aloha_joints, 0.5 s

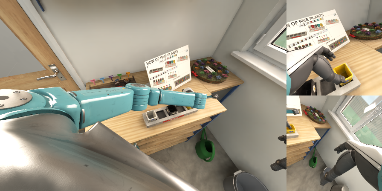R joints 25 50 -16 144 35 -113 61, 370 -292 293, 0 0 -100, 95 -31 0, 96, tips 15 -12 123, 21 106 124, 4 106 125. L joints 58 -4 -79 53 9 -73 127, 599 -7 111, 36 -28 -89, -64 -77 -1, 71, tips 15 -3 124, 21 -90 125, 4 -89 125. Torso joints 465. Base. Head 32 52. Camera 91 40 655, 53 33 -78, 53 -85 0
[1.012, -0.072, -1.379, 0.921, 0.151, -1.271, 2.225, 0.74, 0.015, -0.003, 0.124, 0.021, -0.090, 0.125, 0.004, -0.089, 0.125, 0.436, 0.875, -0.285, 2.512, 0.613, -1.967, 1.061, 1.00, 0.015, -0.012, 0.123, 0.021, 0.106, 0.124, 0.004, 0.106, 0.125, 0.465, 0.000, 0.000, 0.000, 0.560, 0.902]

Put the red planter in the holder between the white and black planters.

[0.964, 0.342, -1.367, 1.532, 0.232, -1.531, 2.169, 0.75, 0.015, -0.004, 0.124, 0.021, -0.090, 0.125, 0.004, -0.090, 0.125, 0.438, 0.874, -0.286, 2.512, 0.612, -1.970, 1.061, 1.00, 0.015, -0.012, 0.123, 0.021, 0.106, 0.124, 0.004, 0.106, 0.125, 0.465, 0.000, 0.000, 0.000, 0.559, 0.902]
